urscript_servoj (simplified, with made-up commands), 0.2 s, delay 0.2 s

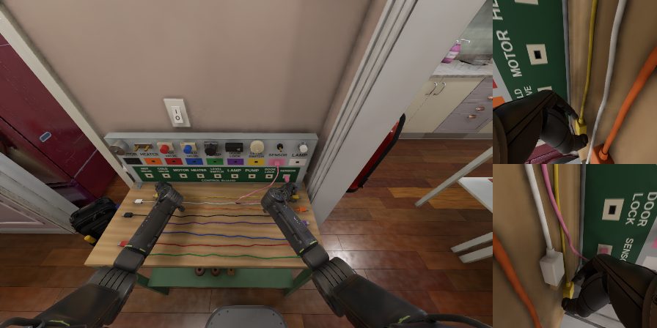R joints 22 5 -30 72 -44 -75 20, 566 -223 814, -1 -76 -65, 100 -2 1, 16, tips 13 20 104, 13 59 105, 6 37 62, -8 34 56, -18 33 50. L joints 19 23 -19 73 -29 -58 11, 575 408 813, 1 77 -64, -100 1 0, 16, tips 12 -19 104, 13 -59 105, 5 -37 62, -8 -34 55, -18 -33 50. Torso joints 789. Base. Head 0 45. Camera 135 1 1462, 71 0 -71, 0 -100 0
right: servoj([0.3761, 0.0836, -0.5292, 1.2576, -0.7646, -1.3078, 0.3451])
right: rq_move(206)
right: set_thumb([0.013, 0.020, 0.104])
right: set_index([0.013, 0.059, 0.105])
right: set_middle([0.006, 0.037, 0.062])
right: set_ring([-0.008, 0.034, 0.056])
right: set_little([-0.018, 0.033, 0.050])
left: servoj([0.3254, 0.3940, -0.3274, 1.2755, -0.5136, -1.0061, 0.1940])
left: rq_move(204)
left: set_thumb([0.012, -0.019, 0.104])
left: set_index([0.013, -0.059, 0.105])
left: set_middle([0.005, -0.037, 0.062])
left: set_ring([-0.008, -0.034, 0.055])
left: set_little([-0.018, -0.033, 0.050])
set_torso([0.789])
set_base([0.000, 0.000, 0.0000])
set_head([0.0000, 0.7849])

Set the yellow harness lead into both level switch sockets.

right: servoj([0.3777, 0.0830, -0.5296, 1.2550, -0.7649, -1.3085, 0.3438])
right: rq_move(235)
right: set_thumb([0.013, 0.023, 0.103])
right: set_index([0.013, 0.055, 0.104])
right: set_middle([0.006, 0.036, 0.062])
right: set_ring([-0.008, 0.034, 0.055])
left: servoj([0.3255, 0.3946, -0.3272, 1.2758, -0.5124, -1.0059, 0.1930])
left: rq_move(232)
left: set_thumb([0.013, -0.022, 0.104])
left: set_index([0.013, -0.056, 0.105])
left: set_middle([0.005, -0.037, 0.063])
left: set_little([-0.017, -0.033, 0.050])
set_base([0.000, 0.000, 0.0002])
set_head([0.0018, 0.7872])
